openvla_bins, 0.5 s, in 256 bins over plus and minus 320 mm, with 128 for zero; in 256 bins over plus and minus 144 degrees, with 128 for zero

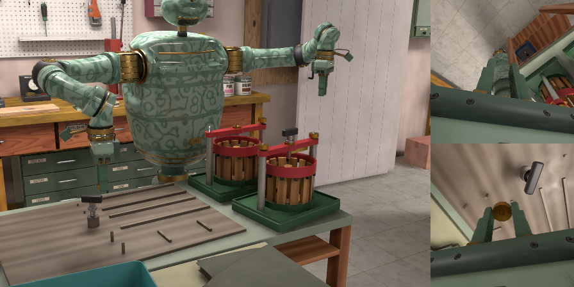R -289 104 1205, -2 97 25, -35 -24 91, 29. L 398 -190 1741, -1 96 27, -45 23 -86, 24. Base. Camera 570, 1 -96 -26

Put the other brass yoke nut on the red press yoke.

132 95 122 129 81 115 0 128 128 128 128 128 128 55 128 128 128
